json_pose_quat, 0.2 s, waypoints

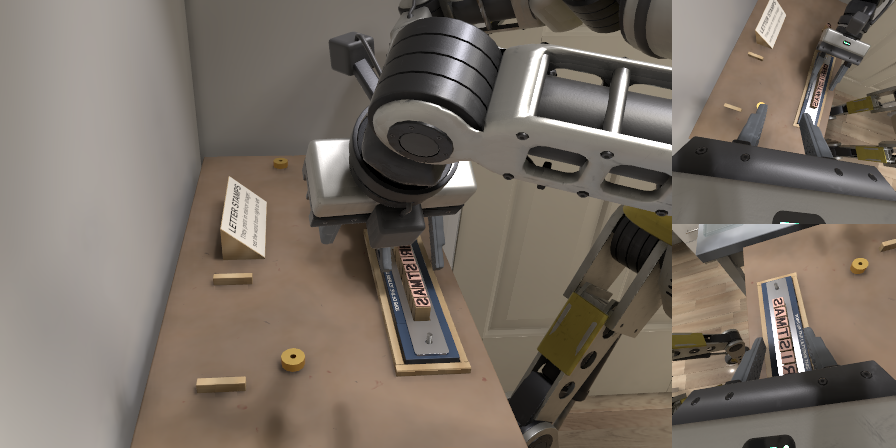R 365 -161 48, 28 64 -71, 92 -40 0, 54. L 518 -43 204, -17 -61 -77, -96 28 0, 46. Base. Camera 751 329 468, -42 -75 -51, -88 48 2
{"right": {"position": [0.365, -0.161, 0.048], "rotation": [0.209, -0.774, -0.506, -0.317], "gripper": 0.054}, "left": {"position": [0.518, -0.043, 0.204], "rotation": [0.268, 0.565, -0.754, 0.203], "gripper": 0.046}, "base": [0.000, 0.000, 0.000]}

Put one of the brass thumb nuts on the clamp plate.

{"right": {"position": [0.374, -0.169, 0.078], "rotation": [0.205, -0.781, -0.494, -0.322], "gripper": 0.046}, "left": {"position": [0.531, -0.067, 0.154], "rotation": [0.255, 0.657, -0.662, 0.254]}}
